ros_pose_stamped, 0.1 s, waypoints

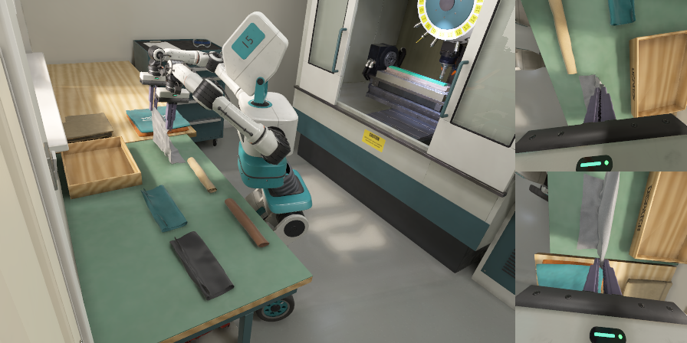R 528 -321 190, 12 5 -99, 93 34 13, 10. L 445 -97 193, 15 -1 -99, 93 34 14, 3. Base. Camera 363 1351 837, -19 -84 -51, -98 17 8
right_pose: {position: {x: 0.5285, y: -0.3210, z: 0.1899}, orientation: {x: 0.571, y: 0.818, z: 0.056, w: 0.035}}
right_gripper: {position: 0.0097}
left_pose: {position: {x: 0.4446, y: -0.0972, z: 0.1935}, orientation: {x: 0.573, y: 0.816, z: 0.040, w: 0.062}}
left_gripper: {position: 0.0025}
base: {forward: 0.0000, left: 0.0000, turn_left: 0.000}

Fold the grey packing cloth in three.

right_pose: {position: {x: 0.5371, y: -0.3182, z: 0.1805}, orientation: {x: 0.573, y: 0.819, z: 0.038, w: 0.025}}
right_gripper: {position: 0.0066}
left_pose: {position: {x: 0.4536, y: -0.0938, z: 0.1841}, orientation: {x: 0.574, y: 0.817, z: 0.018, w: 0.056}}
left_gripper: {position: 0.0000}
